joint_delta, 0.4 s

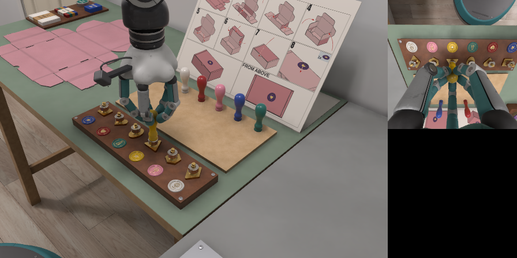R joints 24 33 112 0 35 -74, 503 -199 102, -1 0 -100, 65 76 0, 18, tips 0 -17 146, 16 -6 146, 10 14 146, -10 14 146, -17 -5 146. Torso joints 726. Camera 248 -753 527, 43 67 -61, 85 -53 1

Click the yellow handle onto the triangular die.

R501497501500503499508t500495499i505499499m503505499r496505499l494498499
